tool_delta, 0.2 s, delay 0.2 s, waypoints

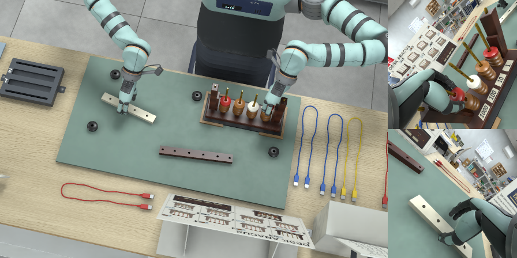R -160 1685 822, 0 100 0, -44 0 -90, 42, tips 13 12 104, 18 66 105, 3 67 105. L 286 1612 789, 0 100 1, 47 -1 88, 26, tips 13 -18 105, 18 -57 106, 4 -56 106. Base. Camera 2583, 3 92 40, 100 -3 0

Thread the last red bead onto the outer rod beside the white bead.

R500500500500500500501t500500500i500500500m500500500 L500500505500500500486t502482495i499514496m500506499 B500500500
